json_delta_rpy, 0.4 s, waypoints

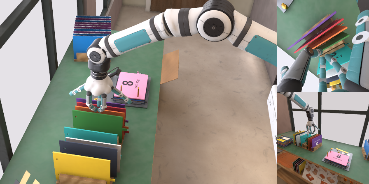R 759 -90 189, 3 -2 -100, -7 100 -3, 12, tips 0 -14 147, 113 -36 129, 8 11 147, -8 11 146, -112 -37 129. Base. Camera 462 920 1076, 11 -78 -61, -98 -19 6

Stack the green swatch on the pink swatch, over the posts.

{"arm": {"position": {"x": 1.2, "y": 4.3, "z": -6.0}, "rotation": {"roll": 1.0, "pitch": 2.0, "yaw": -1.4}, "thumb": {"thumb_x": 0.0, "thumb_y": 0.2, "thumb_z": -0.2}, "index": {"index_x": 1.1, "index_y": -0.6, "index_z": -0.1}, "middle": {"middle_x": -0.2, "middle_y": -0.2, "middle_z": 0.1}, "ring": {"ring_x": 0.1, "ring_y": -0.3, "ring_z": -0.1}, "little": {"little_x": 0.3, "little_y": 0.0, "little_z": 0.3}}, "base": {"forward": 0.2, "left": -0.6, "turn_left": 0.0}}
